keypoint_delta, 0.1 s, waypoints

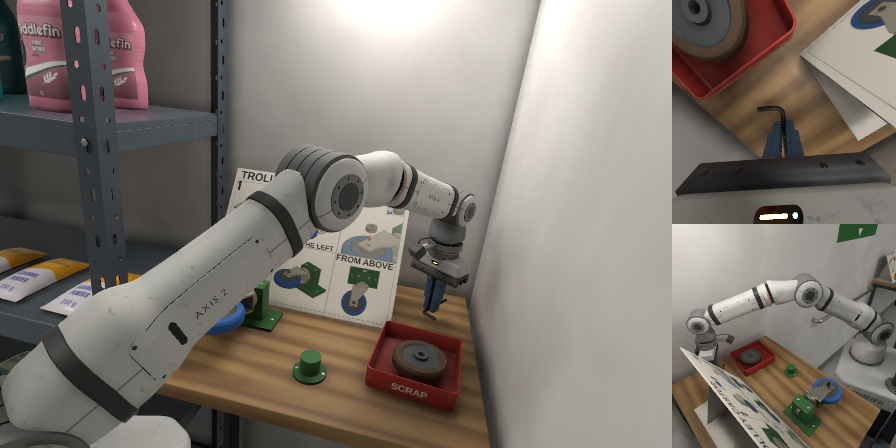R 249 420 757, -1 100 2, -68 -2 73, 6. Base. Camera 469, 3 32 95, 100 -10 0

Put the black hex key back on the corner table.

R503534503498500502506500494 B500500500
